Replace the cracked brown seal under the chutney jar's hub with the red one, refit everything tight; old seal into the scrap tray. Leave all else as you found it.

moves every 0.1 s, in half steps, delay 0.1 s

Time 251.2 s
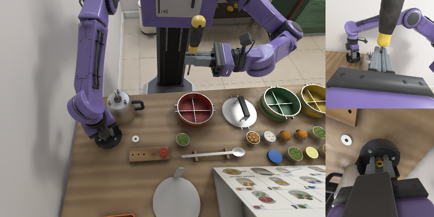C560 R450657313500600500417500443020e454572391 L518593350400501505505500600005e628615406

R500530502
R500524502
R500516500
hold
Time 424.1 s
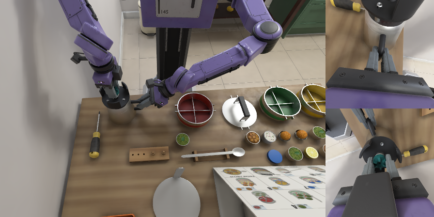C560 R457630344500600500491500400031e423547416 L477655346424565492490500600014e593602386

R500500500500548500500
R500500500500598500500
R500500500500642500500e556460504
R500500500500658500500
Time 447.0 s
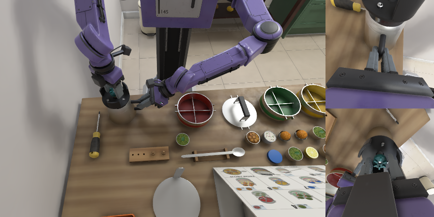C560 R457631344500600500411500545042e450535417 L477655346424564492490500600014e593602386

R500500500498338500500e416526497
R500498500498338500500
R500498500498338500500
R500500500500338500500
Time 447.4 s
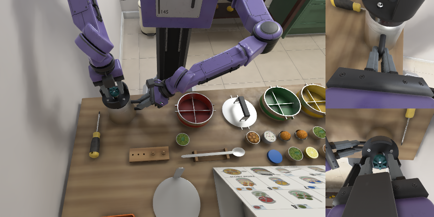C560 R458631344500600500409500458042e437538417 L477655346424564492490500600014e593602386

R500500500500338500500e428546491
R500500500500346500500
R498498500500388500500
hold
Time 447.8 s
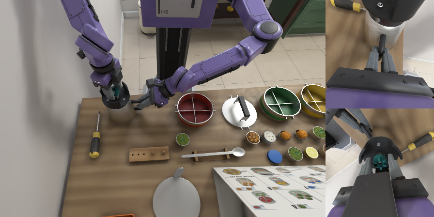C560 R458631344500600500474500403042e426545416 L477655346424564492490500600014e593602386

R500500500500476500500
hold
hold
hold
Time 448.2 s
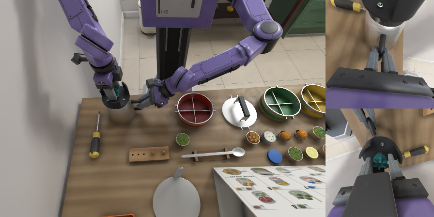C560 R457631344500600500492500400042e423547415 L477655346424564492490500600014e593602386

R500500500500550500460
R502500500500600500460
R502500500500642500468e556458506
R502500500500658500500
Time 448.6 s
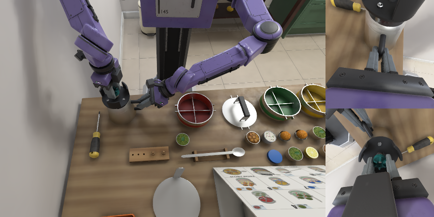C560 R457631344500600500463500407032e425546415 L477655346424564492490500599014e593602386

R502500500500662500500
R500500500500664500500e574464507
R500500500500662500500
R500500500502662500500
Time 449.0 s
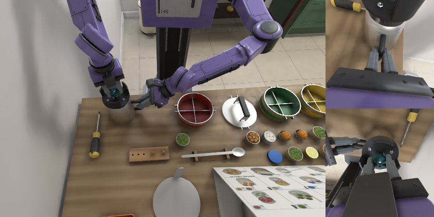C560 R457631344500600500405500470032e436539417 L477655346424564492490500600014e593602386

R500500500502662500500
R500500500502664500500
R500500500500664500500e580490501
R500500500500662500500
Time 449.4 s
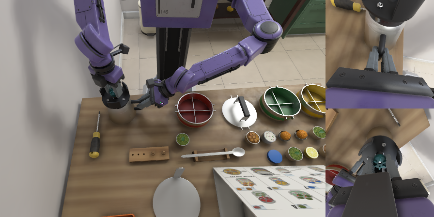C560 R458631344500600500417500556032e449535417 L477655346424564492490500599014e593602386

R500500500500662500500
R500500500502654500500
R500500500502612500500
R500500500502564500500
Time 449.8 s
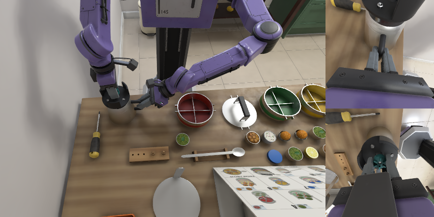C560 R458631344500600500490500600032e461534417 L477655346424564492490500600014e593602386

hold
hold
hold
hold
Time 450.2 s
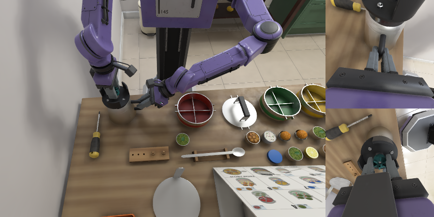C560 R458631344500600500508500600032e465535417 L477655346424564492490500599014e593602386

R500500502500450500510
R500500502500400500500
R500500500500358500500
R500500500500342500500
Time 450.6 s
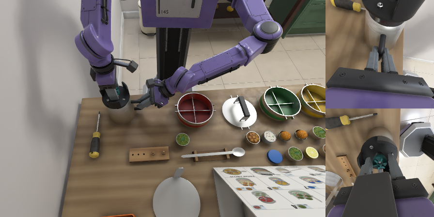C560 R458631344500600500479500598042e463534417 L477655346424564492490500600014e593602386

R500498500500338500500e418504497
R500498500500338500500
R500498500500338500500
R500500500500338500500
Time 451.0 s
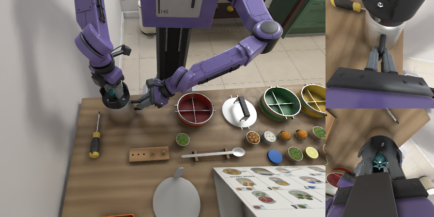C560 R457631344500600500411500545042e450535417 L477655346424564492490500600014e593602386

R500500500498338500500e416526497
R500500500498338500500
R500500500498338500500
R500500500500338500500
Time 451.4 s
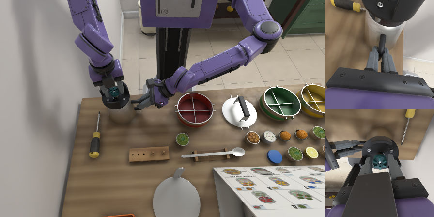C560 R458631344500600500409500458042e437538417 L477655346424564492490500600014e593602386

R500500500500338500500e428546493
R500498500500346500500
R500498500498388500500
hold
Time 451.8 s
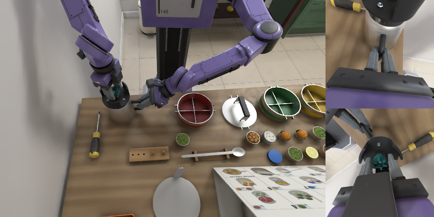C560 R458631344500600501474501403042e426545416 L477655346424564492490500600014e593602386

R500500500500476500500
hold
hold
hold
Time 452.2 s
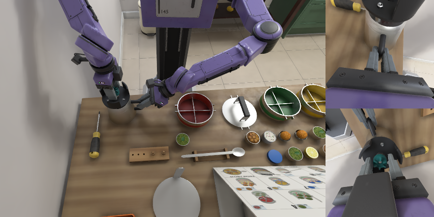C560 R457631344500600500492500400042e423547415 L477655346424564492490500600014e593602386

R500500500500550500460
R500500500500600500460e536472505
R500500500500642500465
R502500500500658502500
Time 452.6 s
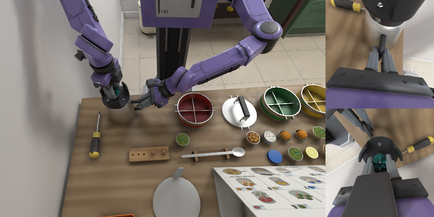C560 R457631344500600500463500407032e425546415 L477655346424564492490500600014e593602386

R502500500500662502500
R500500500500662500500e576462505
R500500500500662500500
R500500500500662500500
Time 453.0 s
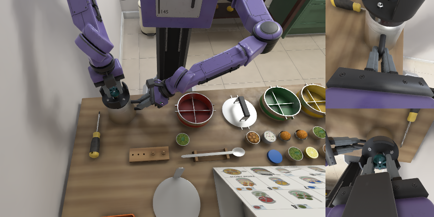C560 R457631344500600500405500470032e436539417 L477655346424564492490500600014e593602386

R500500500502664500500e580480503
R500500500502664500500
R500500500502662500500
R500500500502662500500
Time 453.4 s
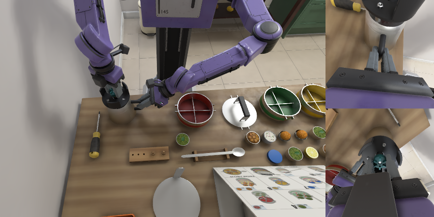C560 R457631344500600500417500556032e449535417 L477655346424564492490500600014e593602386

R500500500502662500500
R500500500502654502500
R500500500502612502500
R500500500500564502500
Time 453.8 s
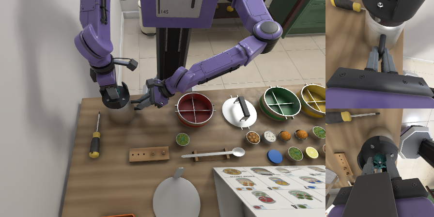C560 R458631344501600500490500599032e461535417 L477655346424564492490500599014e593602386

hold
hold
hold
hold
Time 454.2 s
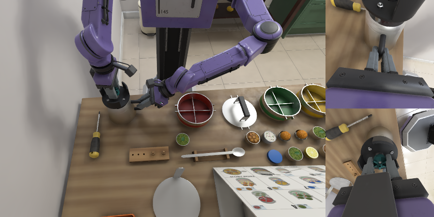C560 R457631344500600500508500600032e465535417 L477655346424564492490500599014e593602386

R500500500502450502510
R500500500502400502500e448496498
R500500502500358500500
R500500500500344500500
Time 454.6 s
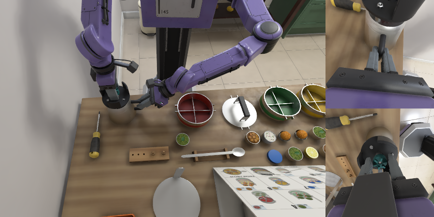C560 R458631344500600500479499598042e463535417 L477655346424564492490500600014e593602386

R500498500500340500500
R500498500500346500500
R500498500500386500500
hold
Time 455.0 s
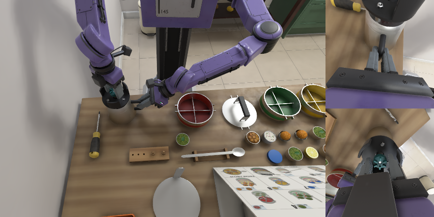C560 R458631344500600500412500547042e450535417 L477655346424564492490500600014e593602386

hold
R500500500500494500500
hold
hold
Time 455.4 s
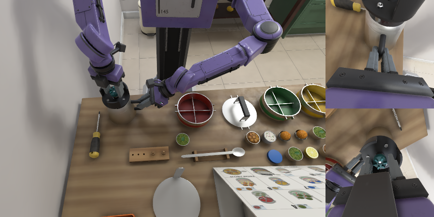C560 R457631344500600500405500530042e446535417 L477655346424564492490500600014e593602386

hold
R500500500500532500460
R500500500500562500460
R500500502500588500465
R500500502500592500500
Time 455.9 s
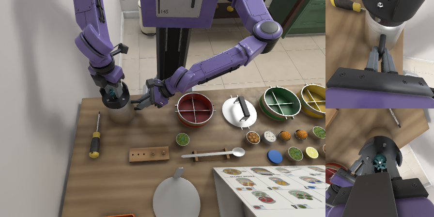C560 R457631344500600500412500547033e448535417 L477655346424564492490500600014e593602386

R500500502500568500500
hold
R500500500500514500500
hold
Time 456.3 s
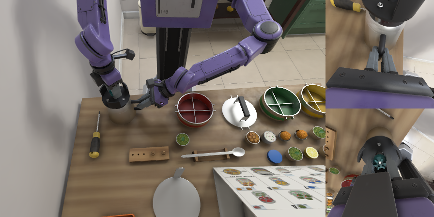C560 R457631344500600500434500575033e454534417 L477655346424564492490500600014e593602386

R500500500500502500500
hold
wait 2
R500500500500532500500
R500500500500564500500
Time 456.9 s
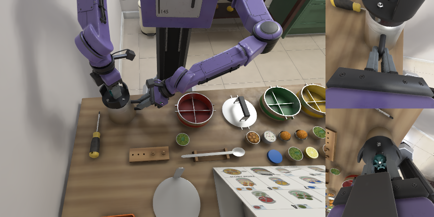C560 R457631344500600500435500576033e455534417 L477655346424564492490500600014e593602386

R500500500500590500500
R500500500500594500500
R500500500500570500500
hold
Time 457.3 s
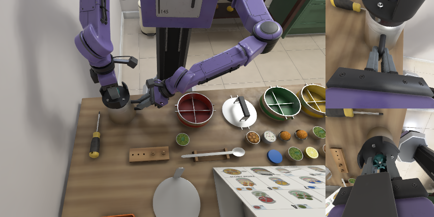C560 R457631344500600500474500597033e460534417 L477655346424564492490500600014e593602386

R500500500500518500500
hold
hold
hold
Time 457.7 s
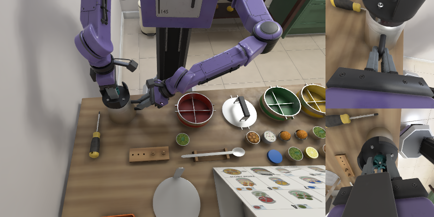C560 R457631344500600500485500599033e463534417 L477655346424564493491500600014e593602386

R500500500500530500500
R500500500500554500500
R502500500500554500500
R502500500
hold
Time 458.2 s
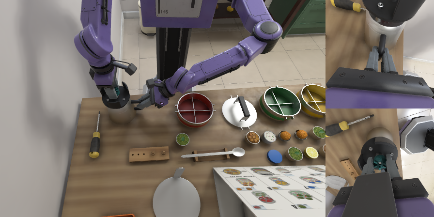C560 R457631345500600500504500600032e465535417 L477655346424564492490500600014e593602386

hold
hold
R500500500500452500511e472496501
R500500500500402500500
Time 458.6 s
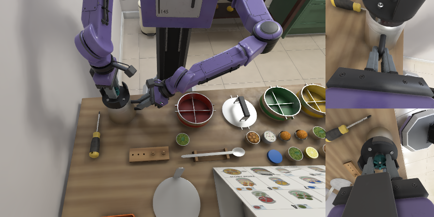C560 R457631345500600500510500599031e466535417 L477655346424564492490500600014e593602386

R500500500500358500500
R500500500500344500500
R500498500500340500500
R500498500500346500500
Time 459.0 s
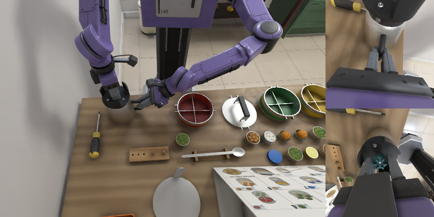C560 R457631344500600500450500587042e457534417 L477655346424564492490500599014e593602386

R500498500498388500500
R500500500498436500500
hold
hold
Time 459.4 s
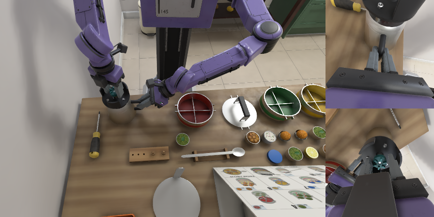C560 R457631344500600500406500535042e448535417 L477655346424564492490500599014e593602386

hold
hold
R500500500502526500460e506500500
R500500502502552500460
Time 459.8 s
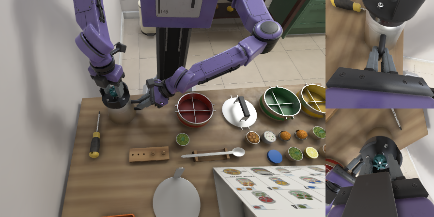C560 R457631344500600500406500533040e447535417 L477655346424564492490500600014e593602386

R500500500500574500467
R500500502500580500500
R500500500500562500500
hold
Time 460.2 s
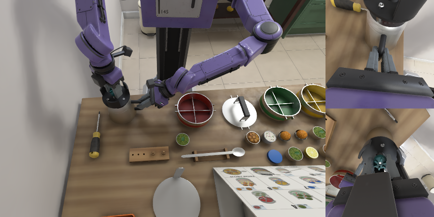C560 R457631345500600500423500564033e451535417 L477655345424564492491501600014e593602386

hold
hold
hold
hold
hold
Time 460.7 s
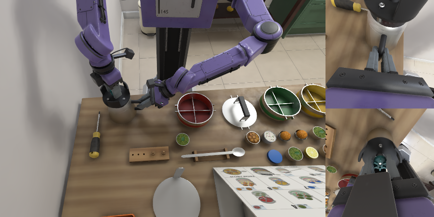C560 R457631345500600500430499571033e453534417 L477655345424564492490501600014e593602386

R502500500500530500500
R502500500500552500500
R502500500500554500500
hold
hold
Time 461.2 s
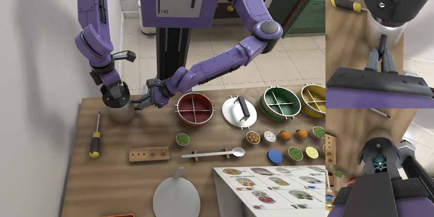C560 R457631345500600501445499583033e456534417 L477655346424564492490500600014e593602386

hold
hold
R502500498498530500500
R502500498498558500500
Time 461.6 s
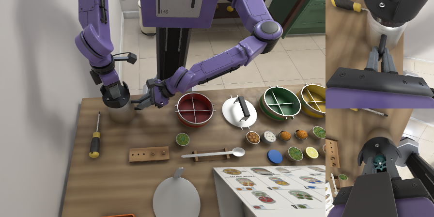C560 R457631345500600501450499587031e457534417 L477655346424564492490500599014e593602386

R502500498500584500500
R504500498500590500500
R504500498498570498500
hold
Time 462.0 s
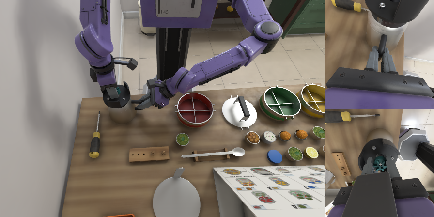C560 R457631345499600501482499598033e462535417 L478655345424564492490500600014e593603386

hold
hold
hold
R502500496498528500500
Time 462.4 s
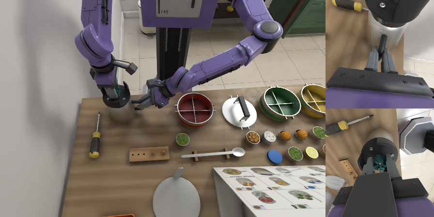C560 R457631345500600501499499600033e464535417 L478655345424564492489500599014e593602386

R502500496498548500500
R502500496498548500500
R500500496 L498500504
R498500496498514500500
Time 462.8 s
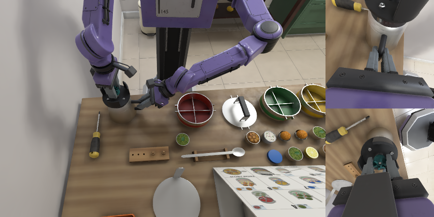C560 R458631345500600501517499599033e467535417 L477654345424565492489500599014e593602386

hold
hold
hold
R500500500500500500500
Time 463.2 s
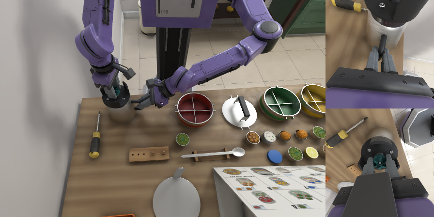C560 R457631345500600501522499597032e467535417 L477654345424564492489500599014e593602386

hold
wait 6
R500500498500450500510
R500500498500402500500
R500500498500358500500
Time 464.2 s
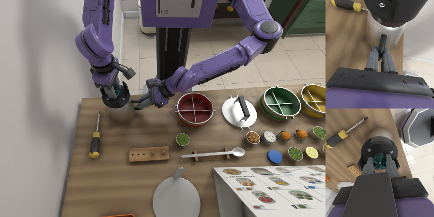C560 R457631345500600500519500598032e467535417 L477655346424564492490500599014e593602386

R500500500500342498500
R500500500500338498500
R500498500500346500500
R500498500498388500500
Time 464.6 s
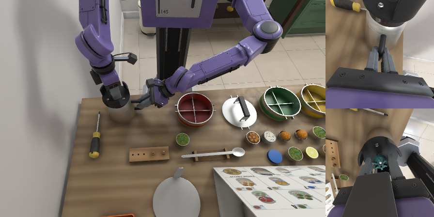C560 R457631345500600500442500581042e456534417 L477655346424564492490500600014e593602386

R500498500498436500500
R500500500
hold
hold
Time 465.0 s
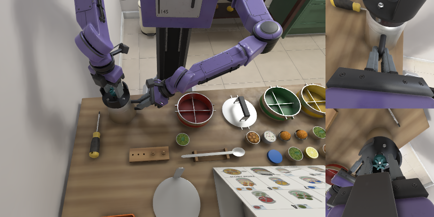C560 R457631345500600500410500544042e450535418 L477655346424564492490500600014e593602386

hold
R502500502502546500460
R502500504502584500460
R502500502500584500468
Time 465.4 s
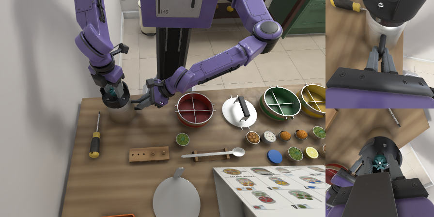C560 R457631345500600500412500547032e450535417 L477655346424564492490500600014e593602386

R502500500500556500500
hold
hold
hold
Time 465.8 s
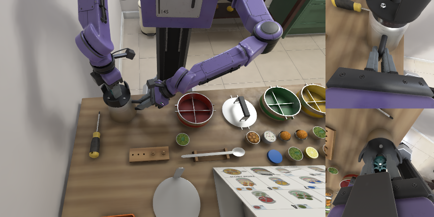C560 R457631345500600501433499574033e456534418 L478655345424564492490501600014e593602386

hold
hold
hold
R502500500498534500500e508500500
R502500500498560500500
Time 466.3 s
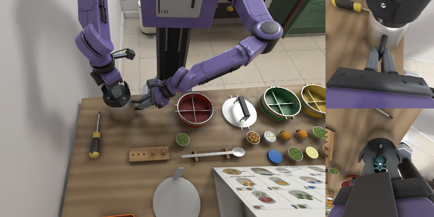C560 R457631345500600501434499575033e456534418 L478655345424564492490501600014e593602386

R502500500498560500500
hold
hold
R502500498500506498500
